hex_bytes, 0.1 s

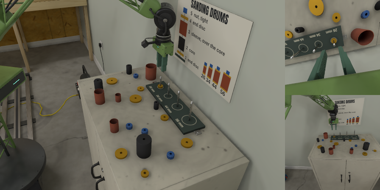R 92 537 944, 0 100 0, -39 0 92, 35. Base. Camera 656, 1 59 81, 100 -1 0

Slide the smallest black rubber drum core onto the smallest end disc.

84A78D7D8800800800A9F800800800
